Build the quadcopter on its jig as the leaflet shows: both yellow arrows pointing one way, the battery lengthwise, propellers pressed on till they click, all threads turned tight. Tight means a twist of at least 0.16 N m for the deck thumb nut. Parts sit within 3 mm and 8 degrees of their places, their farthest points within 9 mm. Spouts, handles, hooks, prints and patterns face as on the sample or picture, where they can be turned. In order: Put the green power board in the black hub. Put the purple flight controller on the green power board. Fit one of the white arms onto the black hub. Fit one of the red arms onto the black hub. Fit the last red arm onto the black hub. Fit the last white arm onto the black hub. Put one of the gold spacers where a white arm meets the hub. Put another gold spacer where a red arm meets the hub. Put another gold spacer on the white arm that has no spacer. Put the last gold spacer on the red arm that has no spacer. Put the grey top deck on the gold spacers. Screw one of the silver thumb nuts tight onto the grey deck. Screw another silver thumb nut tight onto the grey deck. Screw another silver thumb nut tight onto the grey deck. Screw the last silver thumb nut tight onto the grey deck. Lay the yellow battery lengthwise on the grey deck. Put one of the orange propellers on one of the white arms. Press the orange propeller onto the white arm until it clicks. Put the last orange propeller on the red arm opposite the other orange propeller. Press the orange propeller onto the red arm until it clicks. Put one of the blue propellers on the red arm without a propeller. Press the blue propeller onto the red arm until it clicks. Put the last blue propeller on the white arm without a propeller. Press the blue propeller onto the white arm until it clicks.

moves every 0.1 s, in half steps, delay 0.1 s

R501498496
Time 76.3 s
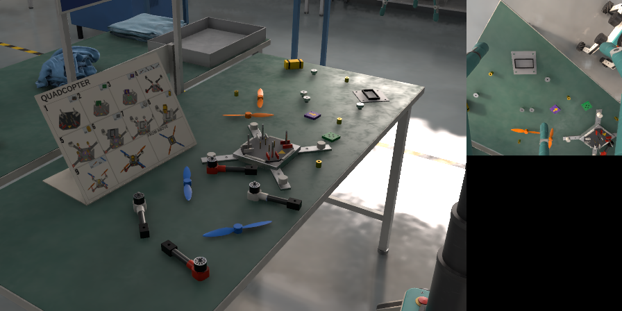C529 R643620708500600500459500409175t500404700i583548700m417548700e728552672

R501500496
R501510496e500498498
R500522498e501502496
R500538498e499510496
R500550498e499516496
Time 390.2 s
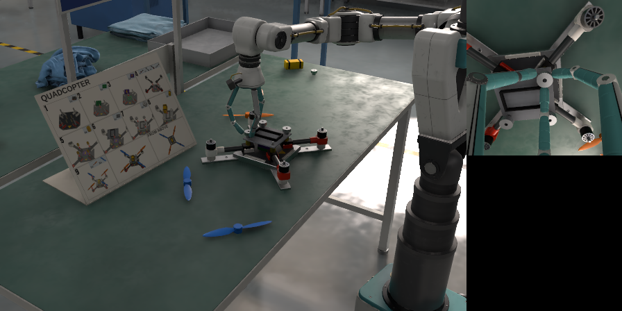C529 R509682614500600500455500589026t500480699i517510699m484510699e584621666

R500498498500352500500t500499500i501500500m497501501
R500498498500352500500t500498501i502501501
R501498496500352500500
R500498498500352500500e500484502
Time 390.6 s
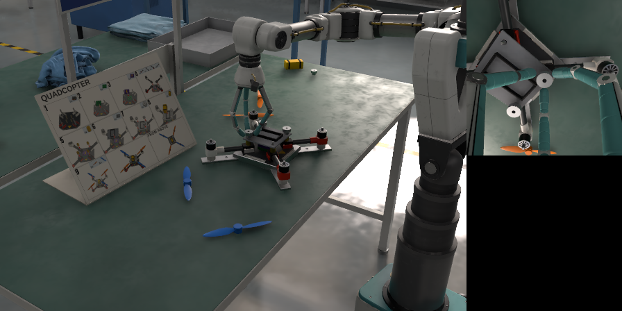C529 R509682614500600500403500526030t500478699i518511699m482510699e584618667

R500498498502352500500i501500500
R500498498502352500500m499501500
R501500496500352500500
R500498498500352500500
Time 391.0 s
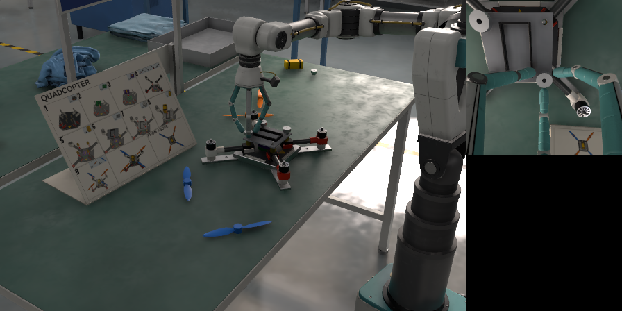C529 R509682614500600500416500445031t500478700i519511700m481511699e584616667

R500498498500352500500e500488502
R500498498500352500500
R500498498502352500500
R500498498500352500500
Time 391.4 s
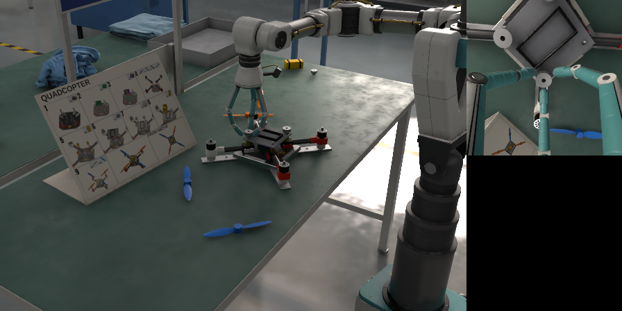C529 R509681614500600500485500401032t500478700i519511700m481511699e584614667

R500498498500352500500e500492500
R500498498500352500500
R500498498502352500500
R502498498502356500500
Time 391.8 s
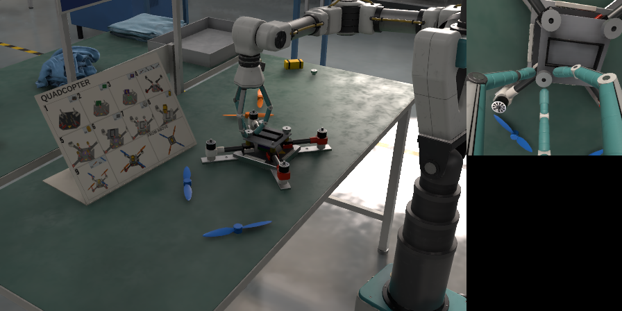C529 R509681614500600500564500423032t500478700i519511700m481511699e584613667

R501500496500376500500e500494500
R500504498500402500500
R500504498500440500500
hold
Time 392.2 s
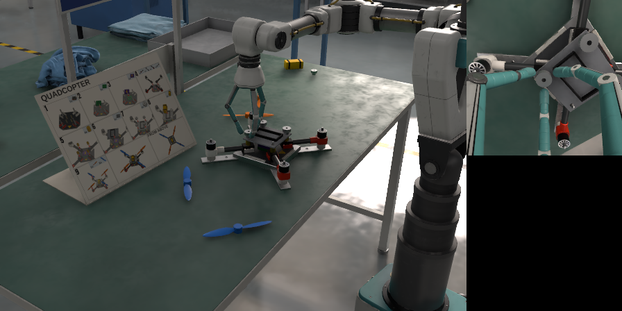C529 R509682614500600500598500481032t500478700i519511700m481511699e584612667

hold
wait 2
Rt500503500i498498500m502499500
R500500498500506500500t500506500i496497500m504497500
R500500498500526500500
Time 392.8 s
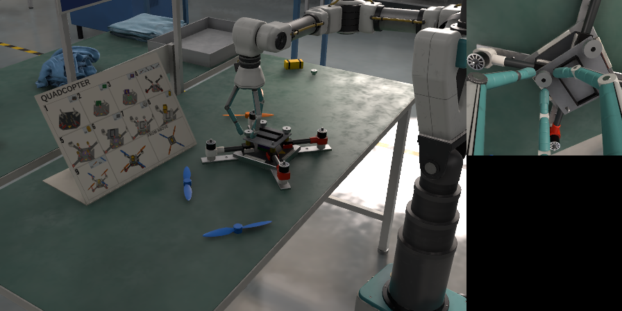C529 R509682614500600500599500488030t500479700i518511699m481511699e584612667

R501500496500552500500t500501500i496497500m504498500
R501500496500588500500i496498500m504498500
R501498496500618502500i500501500m504498500e500506500
R501498496500636502500t500504499i497500499m503498499
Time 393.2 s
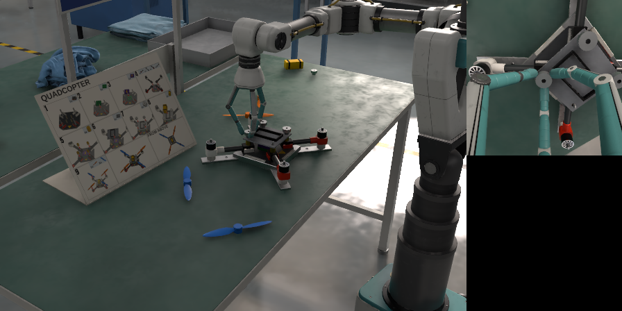C529 R509682614500600500594500465022t500482700i515507699m486509700e584612667

R500498498500644500500t500510497i490495496m509495496
R500498498500646500500t500514495i483490494m514490494e502508500
R500498498500648500500t500515495i483489493m515489493
R500498498500648500500
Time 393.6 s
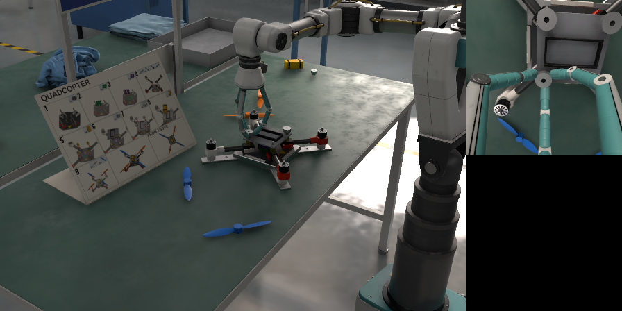C529 R509682614500600500541500409018t500483699i513508699m488509699e584614668

R500498498500648500500e500508498
R500498498500648500500
R500496498500648500500
R501498496500648500500e500512498
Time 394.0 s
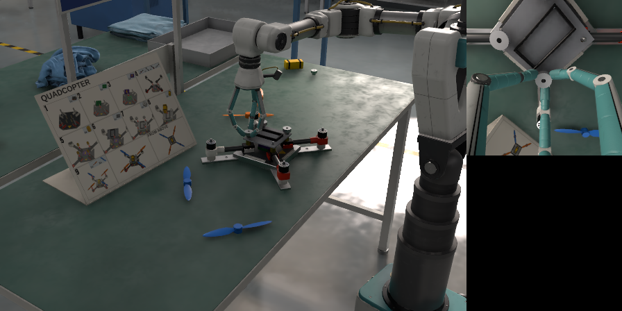C529 R509682614500600500459500409018t500484699i513508699m488509699e584615667

R503496496498648500500
R503496496500648500500
R503496496500648500500e500510498
R503498496500648500500i485488494m514487494
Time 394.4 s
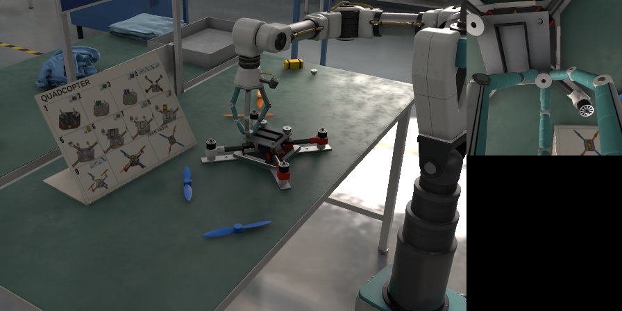C529 R509682614500600500404500470018t500484699i513508699m488509699e584617667

R503498496500648500500
R503498496500648500500
R503496496500648500500e500514498
R501496494500648500500
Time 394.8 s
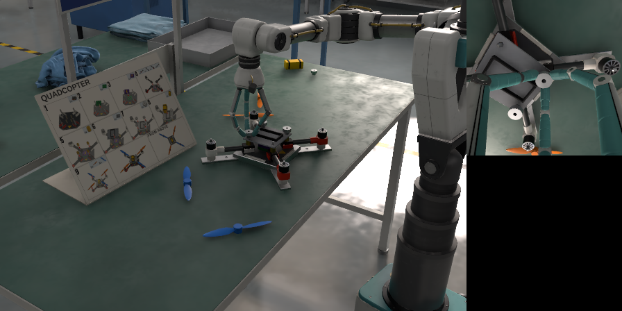C529 R509682614500600500414500552018t500484699i513508699m488509699e584619667

R503496495500646500500
R503498496500646500500
R503496496500644500500e501518496
R501496496500624502500
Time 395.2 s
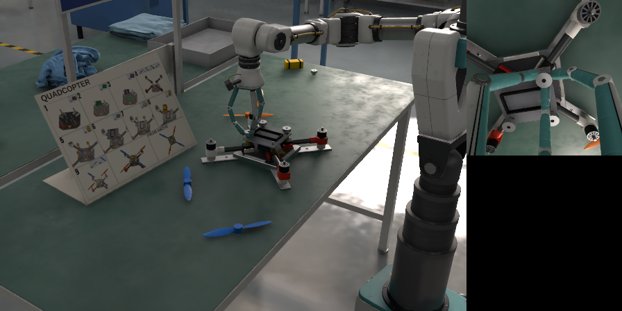C529 R509682614500600500481500598018t500484699i514508699m488509699e584622666

R501496496500598500500
R501496496500560500500
R501496496500530500500
Rt500512496i486488494m511488495
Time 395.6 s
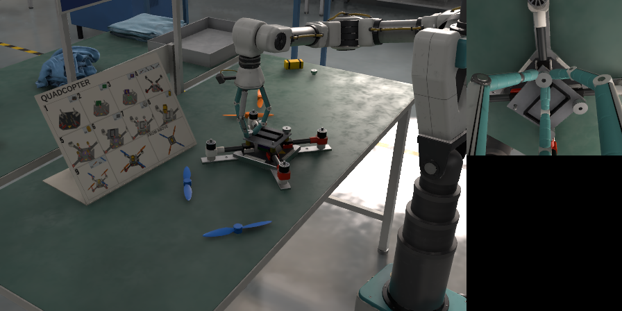C529 R509682614500600500541500591018t500484699i514507699m488509699e584625665

Rt500514496i484487493m513487494
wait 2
Rt500507498i492494497m506493497
R501496496500494500500t500500499i500500501m500500501
R501494496500474500500t500499500i501500500m499500500
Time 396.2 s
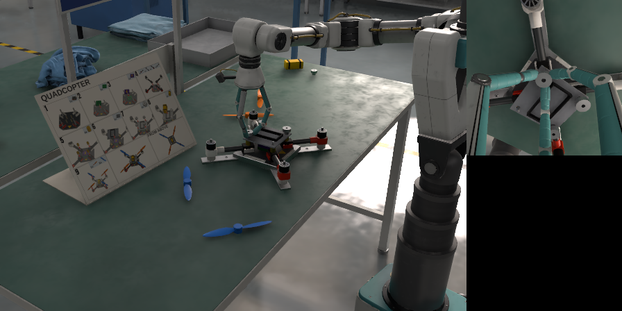C529 R509682614500600500545500589018t500483699i514507699m488509699e584625665

R501494496500448500500t500499500i501500500m499500500
R501494496500412500500t500498500i501500499m498501499e499482504
R501496496500382500500t500497500i502500499m498501499
R500496498500364500500t500497500i503501499m497502500
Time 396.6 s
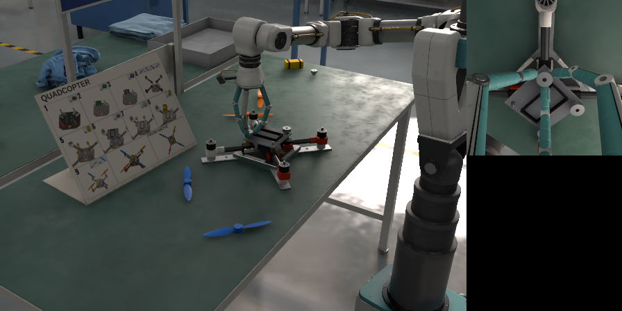C529 R509682614500600500522500598023t500481699i517509700m486510699e584624666

R500498498500356500500i502501500
R500498498500352500500i501501500m497501500e501480504
R500498498500352500500
R500498498502352500500t500499500m498500500
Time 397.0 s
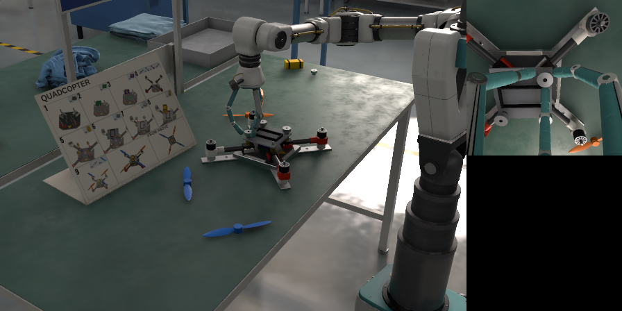C529 R509682614500600500446500584029t500479699i519510699m483512699e584621666

R500500498500352500500
R500500498500352500500e499484504
R500498498500352500500
R500498498500352500500i500501500
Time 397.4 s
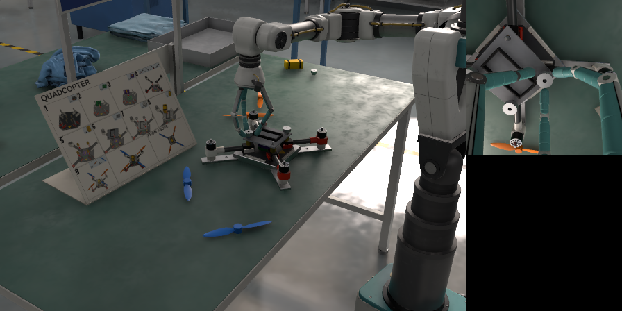C529 R509682614500600500401500515031t500478699i519510699m481512699e584618667

R500498498500352500500
R500498498500352500500
R500498498500352500500e502486502
R500498498500352500500
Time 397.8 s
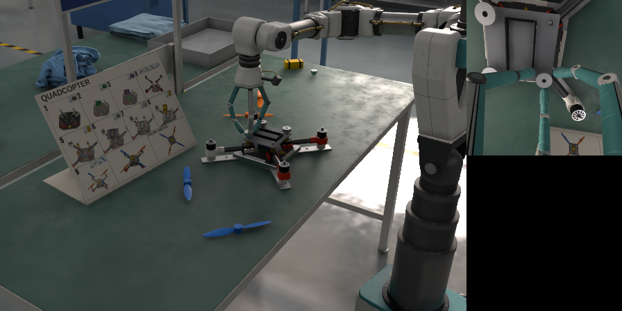C529 R509682614500600500423500436031t500478699i519511699m481511699e584616667

R500498498502352500500
R500498498502352500500
R501498496500352500500
R501498496500352500500e502488502
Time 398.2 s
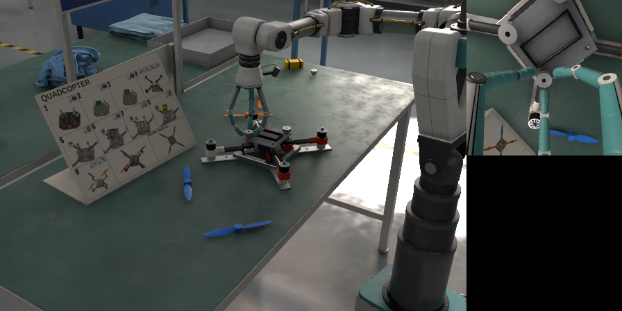C529 R509682614500600500496500400031t500478699i519511699m481511699e584614667

R500498498500352500500
R500498498500352500500
R500498498500356500500
R500502498500376500500
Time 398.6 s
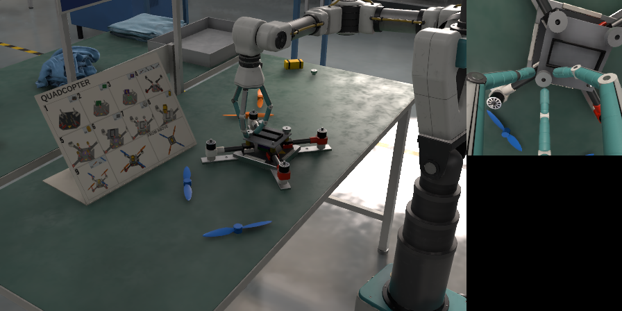C529 R509682614500600500572500431031t500478699i519511699m481511699e584612667

R500504498500402502500
R500504498500440502500
R500500498500470500500
R500500498i501499501
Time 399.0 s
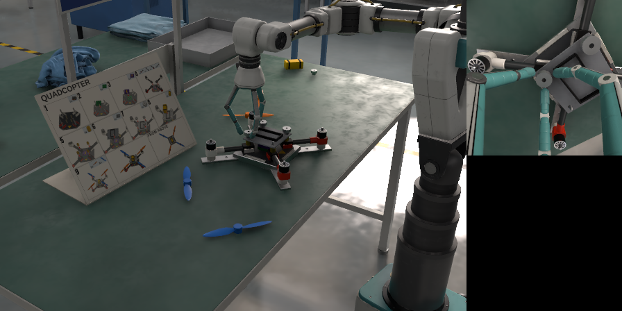C529 R509682614500600500599500485031t500478699i518512699m481511699e584613668

Ri502499501
hold
hold
R500500498500502500500t500505500i497497500m503497500
R500500498500508500500
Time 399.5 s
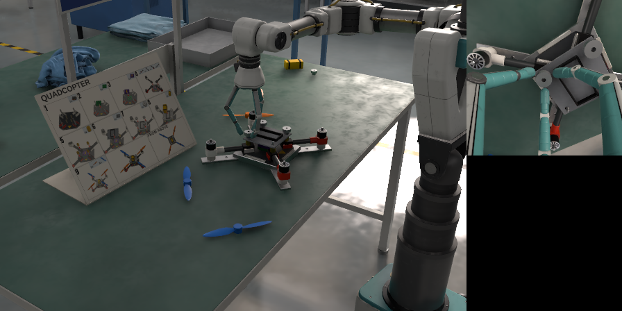C529 R509682614500600500599500489031t500478699i518511699m481511699e584613667

R500500498500526502500t500505500i496497500m504498500e502496502
R500500498500552500500t500499500i496498500m504498500
R501500496500588500500t500499500i500501500m504498500
R501500496500618500500t500502500i499500500m500499500
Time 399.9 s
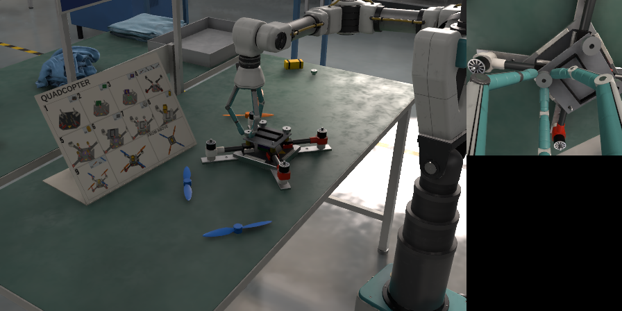C529 R509682614500600500597500477022t500482700i515508699m485509699e584612668

R501500496500636500500t500508498i493497498m506496497
R500498498500644500500t500512496i486493495m512492495e500506500
R500498498500648500500t500514495i483491493m517490493
R500498498500648500500
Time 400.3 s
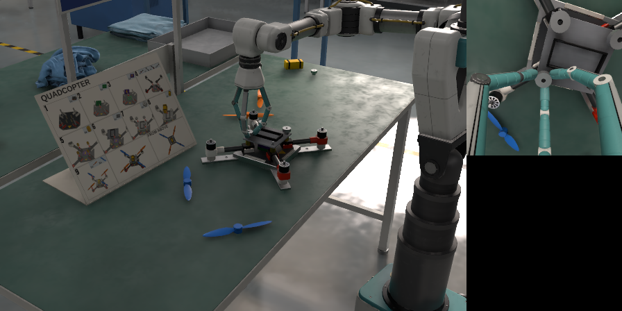C529 R509682614500600500559500419019t500483699i513508699m487508699e584614668

R500496498500648500500i485490494
R500496498500648500500m515489494e498508498
R502496498500648500500
R503496496500648500500
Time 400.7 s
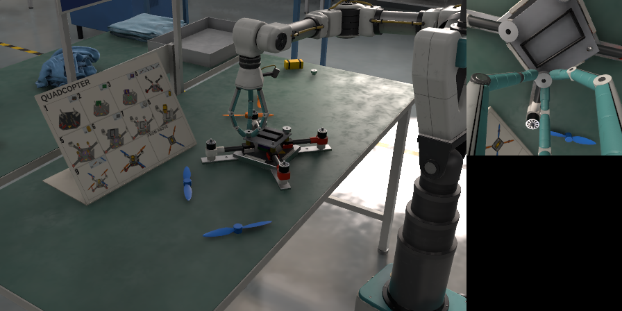C529 R509682614500600500479500402018t500484699i513508699m488509699e584615667

R503496496500648500500
R503496496500648500500e499510496
R503498496500648500500
R503498496498648500500
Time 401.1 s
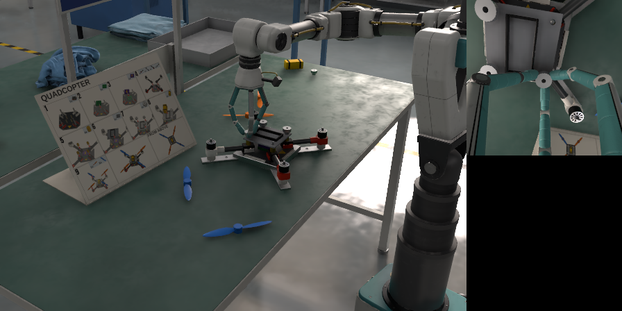C529 R509682614499600500413500451018t500484699i513508699m487509699e584617667

R503498496498648500500e498512498
R501496496498648500500
R503496496500648500500
R503496496500648500500
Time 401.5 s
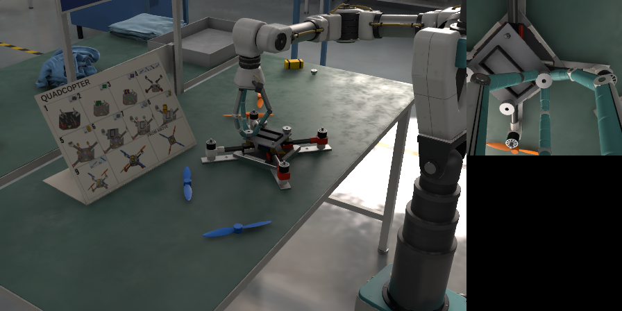C529 R509683614500600500405500532018t500484699i513508699m488509699e584619667

R503496496500648500500e499516494
R501496496500648500500
R501496496500648500500
R501496496500646500500
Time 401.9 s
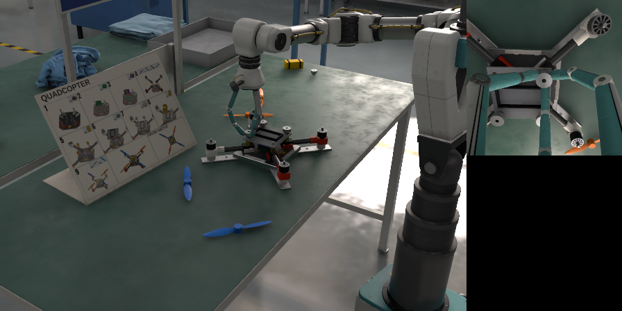C529 R509682614500600500461500592018t500484699i513508699m488509699e584622666

R501496496500626500500e501516496
R501496496500598500500m514488493
R501496496500560500500
R501496496500530500500
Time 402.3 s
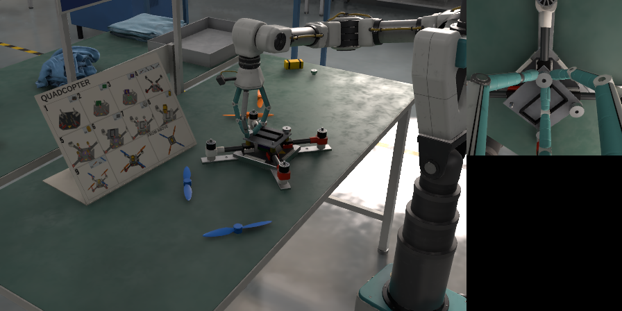C529 R509683614500600500534500594018t500484699i513508699m488509699e584625665

hold
hold
hold
Rt500509497i488492495m511490495
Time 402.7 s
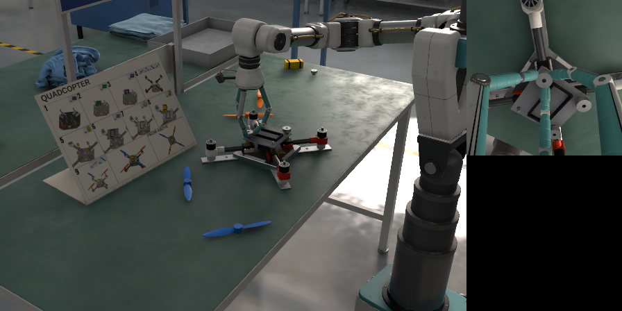C529 R509683614500600500546500589018t500484699i513508699m488509699e584625665

R501496496500492502500t500503499i496497499m504497499
R501494496500474502500t500499500i501500500m499500500
R501492496500448500500t500499500i501500500m499500500
R501492496500412500500t500498500i501500500m499501500
R500494498500384500500t500498500i501500500m498501500
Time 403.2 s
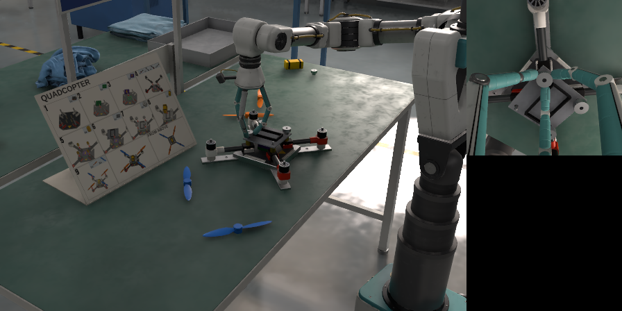C529 R509682614500600500535500594022t500483699i515510700m486510699e584625665

R500496498500364500500t500497500i502500499e501476506
R502498498502356500500t500499500m499501499
R500498498502354500500
R500500498500354500500t500499500i501501500m498501500
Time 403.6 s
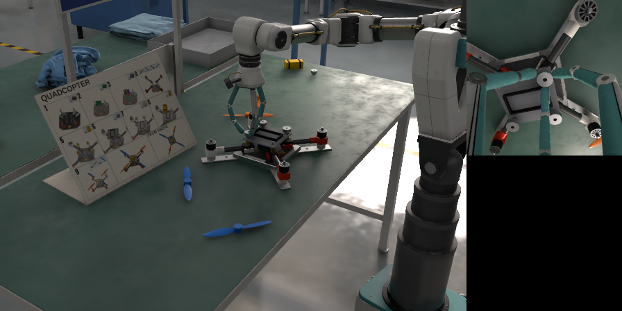C529 R509681614500600500466500594026t500480699i517510699m484511699e584621666

R500498498500354500500i501501501m497500501
R500498498500354500500t500498501e499482504
R500498498500352500500i501500500
R500498498502352500500m499500500
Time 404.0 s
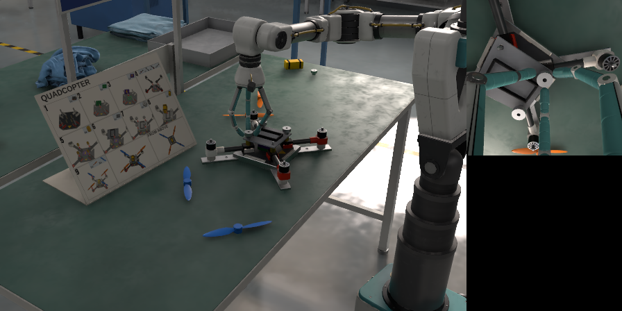C529 R509682614500600500407500538030t500479699i519511700m482511699e584619667

R500498498502352500500
R500498498502354500500
R500498498500354500500e500486502
R500500498500354500500
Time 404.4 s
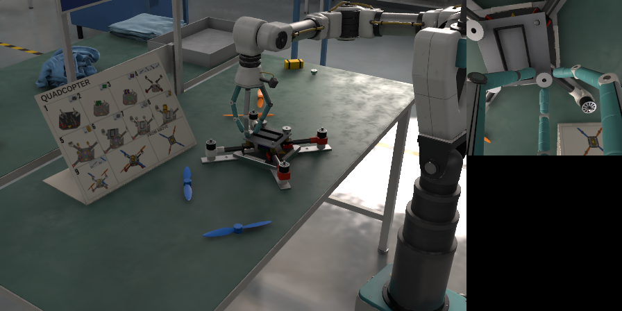C529 R509681614499600500410499456031t500478700i519511699m481511699e584617667

R500498498500352500500
R500498498502352500500
R500498498502354500500
R501498496502354500500e498488500
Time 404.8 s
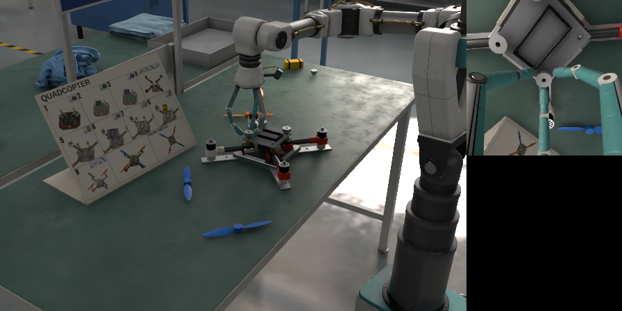C529 R509682614500600500473499404031t500478700i519511699m481511699e584615668

R501498496500354500500
R500498498500352500500
R500498498500352500500
R502498498502354500500e500490500
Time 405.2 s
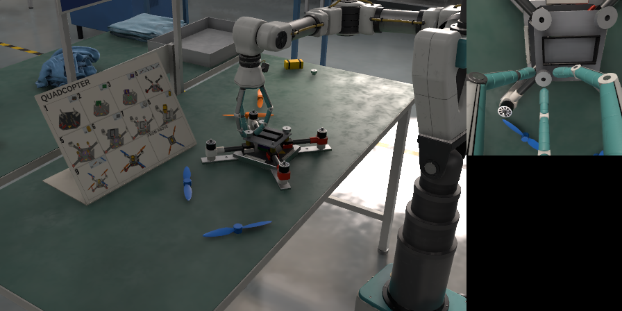C529 R509682614500600500553500415031t500478700i519511699m481511699e584613668

R502498498502354500500
R500498498502354500500
R500498498500352500500
R500500498500356500500
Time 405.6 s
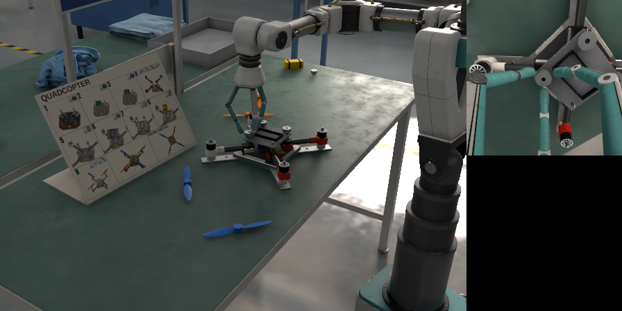C529 R509681614500600500598500482031t500478700i519511699m481511699e584612668

R500502498500376500500e502494502
R501504496500402500500
R500502498500440500500
R500502498500470500500
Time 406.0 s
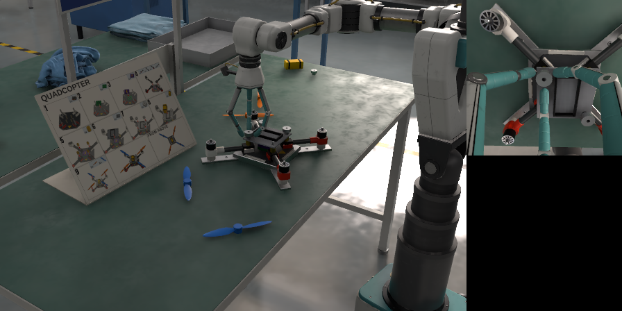C529 R509682614500600500585500553031t500478700i519511699m481511699e584611668

hold
hold
hold
R501498496500502500500t500504500i498499501m502499500
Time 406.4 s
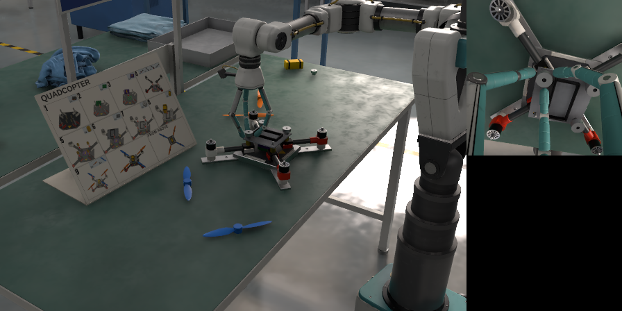C529 R509682614500600500577500564031t500478700i519511699m481511699e584611668

R501498496500508500500t500506500i497498501m504497500
R500498498500528500500t500506500i496498500
R500498498500552500500t500502500i495497500m504498500
R500498498500588500500t500500499i499499499m504498500
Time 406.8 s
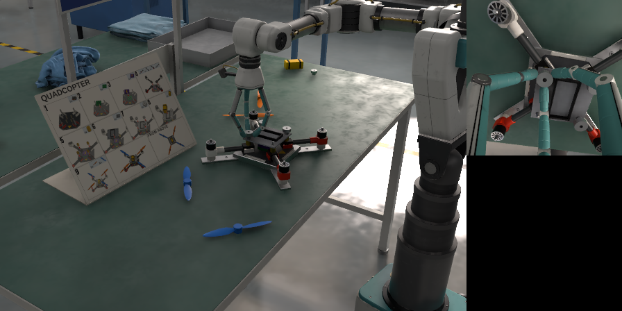C529 R509682614500600500582500557023t500483700i516509700m485508699e584611668

R502498498500618500500m504498500
R500498498500638500500t500505499i494498498m503498499e500504500
R500498498500646500500t500510498i489494497m507494497
R500498498500648500500t500512497i483496496m511491495
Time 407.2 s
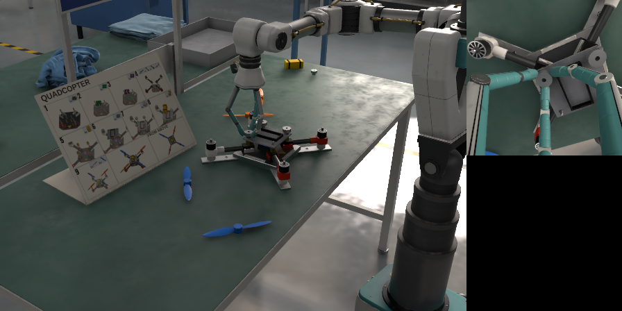C529 R509682614500600500600500495021t500484699i517505699m487509700e584613668

R503498496500650500500i484497495m513490494
R501498496500650500500t500512496i483496495m515489493e497506495
R501498496500650500500t500514495i483495494m518489492
R501498496500648500500i482494494m519489492
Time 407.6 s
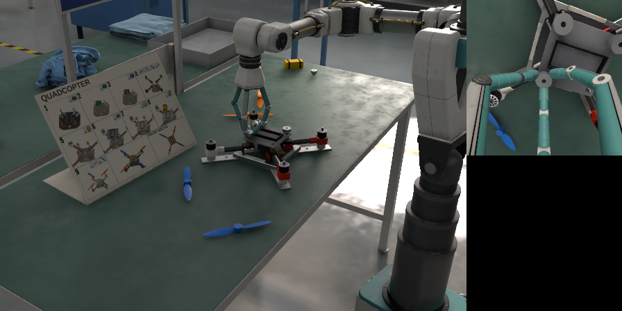C529 R509682614499600500562500422018t500485699i514506699m486508700e584614668

R501498496500648500500
R501498496498650500500m518489493e498508498
R501498496498650500500
R501498496500650500500
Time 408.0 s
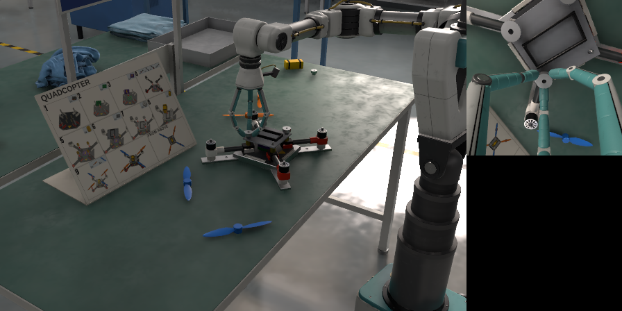C529 R509682614500600500483500402018t500485699i514506699m486508700e584615668

R501498496500650500500
R499498496500650500500t500508498i487498496m513491495
R498498498500650500500e499510496
R500498498500650500500i486498496m513490494
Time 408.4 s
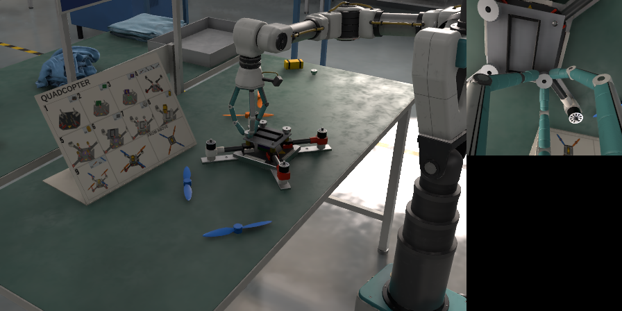C529 R509682614499600500414500448019t500485699i514507699m486509700e584617667

R500498498500650500500i485498496m513489494
R500498498498650500500
R501498496498650500500t500510497i483497495m513485494e500514498
R501498496500650500500t500512497i481497494m513483493
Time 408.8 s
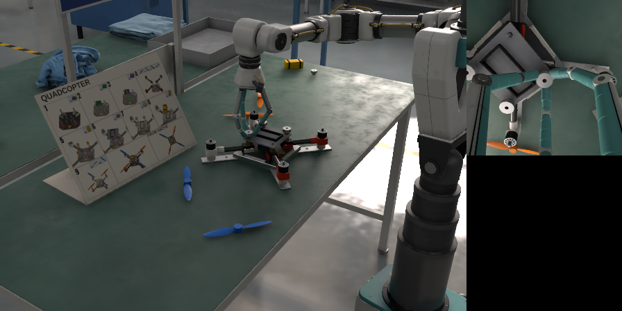C529 R509682614500600500405500530019t500485699i515507700m488511699e584619667

R501498496500646500500t500513496i479496493m514481492
R501498496500626500500i478497493m513480492
R499498496500600500500i477498493m514482492
R500498498500562500500t500511496i478501493m513481492
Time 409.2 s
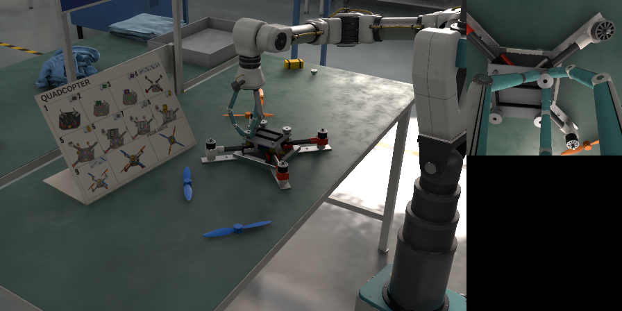C529 R509682614500600500454500589017t500486699i515503699m488511699e584622666

Ri478504493m512478492
hold
hold
Ri479506494m511476492
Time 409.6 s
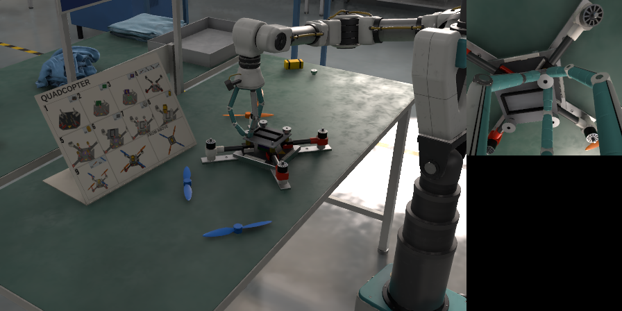C529 R509682614500600500472500596017t500487699i515502699m489513699e584623666

hold
Rt500505499i491500498m507490497
R502496498500500500500t500499500i500499500m501500500
R502496498500486500500i500501500m499500500
R500494498500464500500t500499500i500502500m497500500
R500494498502432500500t500498500i501503500m497500500
